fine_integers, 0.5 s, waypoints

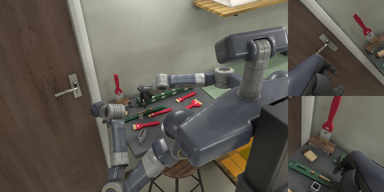R 615 123 77, 1 24 -97, 100 0 1, 7, tips 15 30 124, 15 62 125, 6 43 75, -10 40 66, -22 39 59. L 508 383 180, 33 14 -93, -93 -10 -35, 16, tips 15 -25 124, 15 -69 125, 7 -43 74, -10 -40 66, -21 -39 59. Base. Camera -401 527 959, 74 -30 -60, -42 -90 -7
61470,12283,7745,-20942,-20957,-2631,727,1457,3047,12393,1548,6210,12547,640,4339,7451,-989,4031,6592,-2157,3932,5934,50763,38346,17972,-21062,18483,-2285,1558,1492,-2529,12418,1498,-6871,12504,656,-4305,7385,-983,-4040,6590,-2126,-3854,5907,0,0,0

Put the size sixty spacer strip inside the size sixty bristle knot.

61684,13480,5287,-20836,-20835,-2724,747,1456,3040,12395,1483,6327,12531,635,4355,7386,-982,4037,6578,-2135,3935,5913,50773,38326,18005,-21076,18472,-2268,1472,1481,-2542,12417,1485,-6821,12495,651,-4319,7411,-986,-4044,6607,-2102,-3855,5908,0,4,-1
